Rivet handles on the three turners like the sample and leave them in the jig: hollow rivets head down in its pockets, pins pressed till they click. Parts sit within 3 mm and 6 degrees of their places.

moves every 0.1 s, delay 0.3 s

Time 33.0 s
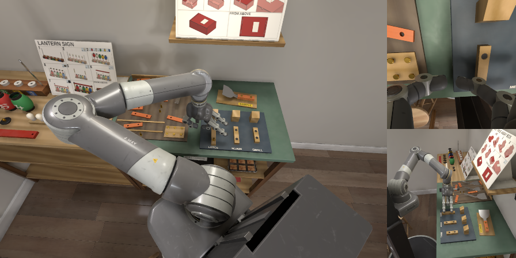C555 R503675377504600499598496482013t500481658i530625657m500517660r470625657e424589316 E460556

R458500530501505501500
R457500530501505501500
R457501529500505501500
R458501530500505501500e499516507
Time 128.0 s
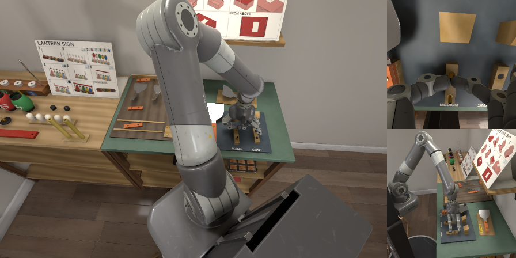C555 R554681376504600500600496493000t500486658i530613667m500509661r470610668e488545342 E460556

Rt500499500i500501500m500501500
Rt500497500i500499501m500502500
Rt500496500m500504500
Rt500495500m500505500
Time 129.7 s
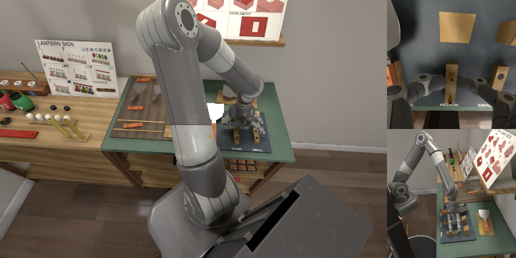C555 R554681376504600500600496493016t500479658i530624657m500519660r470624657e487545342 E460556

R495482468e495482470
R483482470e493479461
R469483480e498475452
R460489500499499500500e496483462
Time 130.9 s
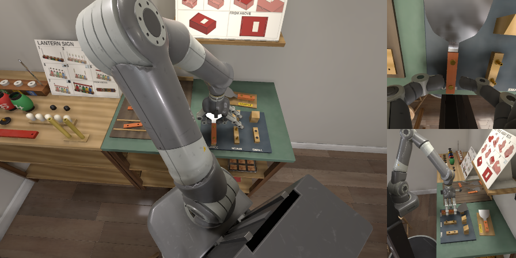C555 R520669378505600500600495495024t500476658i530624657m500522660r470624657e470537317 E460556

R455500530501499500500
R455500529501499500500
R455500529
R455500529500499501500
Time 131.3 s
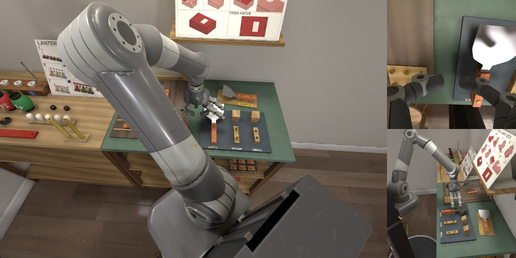C555 R500669391505600499600495496024t500476658i530624657m500522660r470624657e460544319 E460556

R455500529500498501500
R456500529
R456500530501499500500
R459502533501499500500
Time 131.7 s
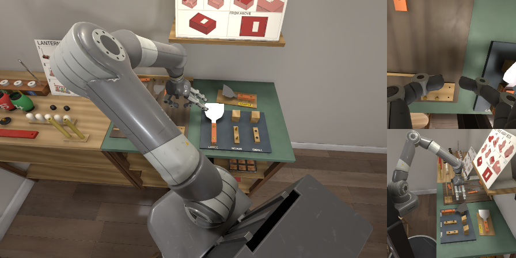C555 R479669404505600499600495498024t500476658i530624657m500522660r470624657e452552323 E460556

R463506536
R476513541
R490520544
R503523543
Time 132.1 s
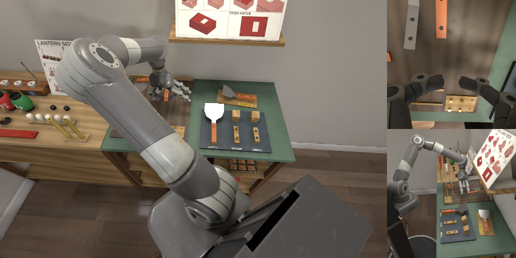C555 R461669418506600500600494499024t500476658i530624657m500522660r470624657e447563330 E460556

R510523538
R511519526
R508513513
R505506505
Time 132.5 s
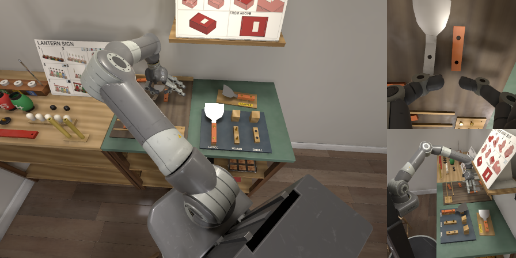C555 R457678436506600499600494500024t500476658i530624657m500522660r470624657e449578346 E460556

hold
hold
hold
R500507500e496506500
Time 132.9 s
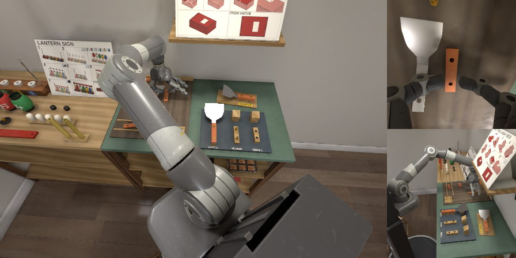C555 R460683442505600500600495500024t500476658i530624657m500522660r470624657e451581349 E460556

R500513500500499500500
R500515500
R501511500
R501506500
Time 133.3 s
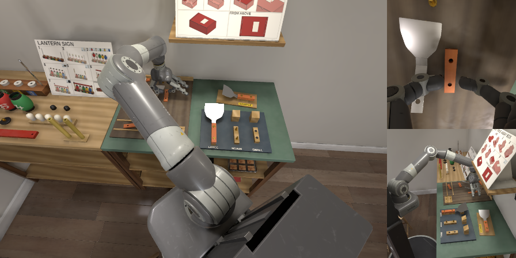C555 R459685442505600500600495500024t500476658i530624657m500522660r470624657e450583350 E460556

R500502500
hold
Rt500506500m500496500
Rt500507500m500495500
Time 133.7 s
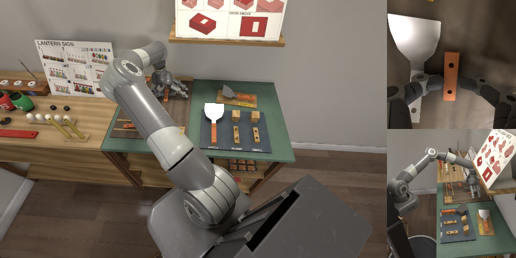C555 R460689442505600500600495500024t500476658i530624657m500522660r470624657e450584350 E460556

Rm500495500
Rt500501500m500495500
Rt500500499i500499501m500497499r500499502
Ri500494505m500497498r500495505
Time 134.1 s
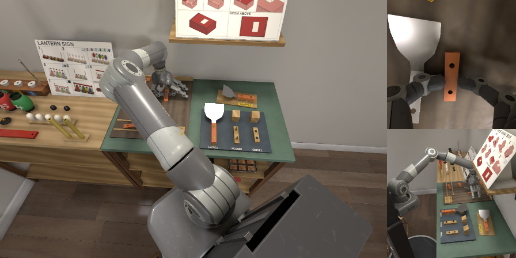C555 R460689442505600500600495500016t500480658i530624657m500520660r470624657e450584350 E460556

Ri500493506r500493506
Ri500492506
Ri500492506m500498499
Ri500493505r500496503
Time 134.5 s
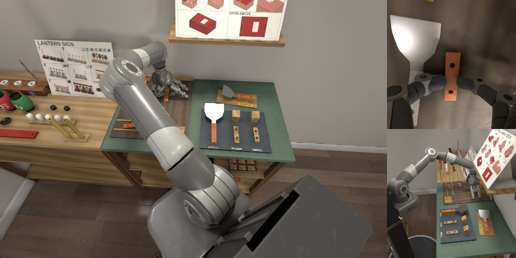C555 R460689442505600500600495500016t500480658i530621660m500519660r470622659e450584350 E460556

Rr500495504
hold
R497494498
R494487495
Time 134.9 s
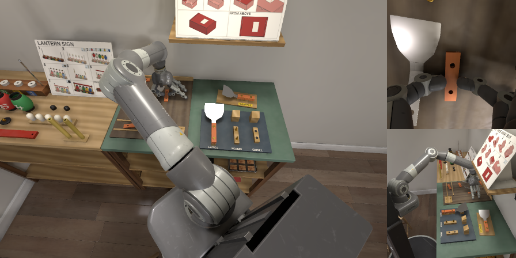C555 R460689442505600500600495500016t500480658i530613666m500519660r470616664e450584350 E460556

R492480484t500502499m500497499r500501499
R491476472
R493473463r500500499
R499474458r500498501
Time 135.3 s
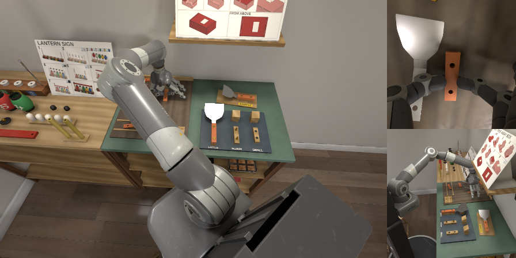C555 R458686440505600500600495500016t500480658i530611667m500518660r470613667e448580346 E460556

R513480458r500497502
R526487460499501499500
R536493464
R541497467499501500500e510478484
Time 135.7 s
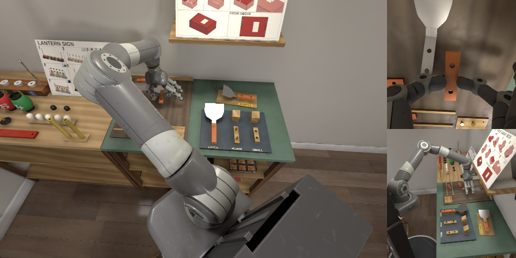C555 R456675424505600501600495500016t500480658i530611667m500518660r470612667e446565331 E460556

R544500469499501500500
R544500470499501499500
R543500470499501499500
R543500470
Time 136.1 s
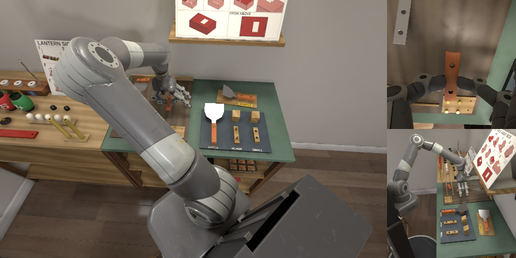C555 R472672408504600501600496499016t500480658i530611667m500518660r470610668e450554323 E460556

R544500470500501499500
R543500470500502499500
R543500470
R543500470499501500500
